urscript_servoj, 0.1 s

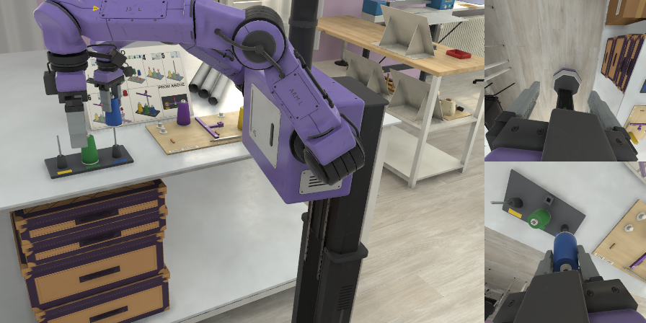R joints 127 -7 -58 92 73 -79 -5, 458 -518 1080, 0 0 -100, -63 -77 0, 45. L joints 151 -4 19 63 28 -107 53, 555 115 1288, 0 0 -100, 0 -100 0, 94. Torso joints 824. Base. Camera 532 1013 1689, -29 -83 -48, -95 31 4
servoj([2.2199, -0.1138, -1.0063, 1.6127, 1.2709, -1.3776, -0.0835]) # right
rq_move(133) # right
servoj([2.6293, -0.0661, 0.3277, 1.0948, 0.4914, -1.8684, 0.9165]) # left
rq_move(0) # left
set_torso([0.824])
set_base([0.000, 0.000, 0.0000])

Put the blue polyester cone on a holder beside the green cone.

servoj([2.2048, -0.1083, -0.9968, 1.6166, 1.2749, -1.3543, -0.0982]) # right
rq_move(160) # right
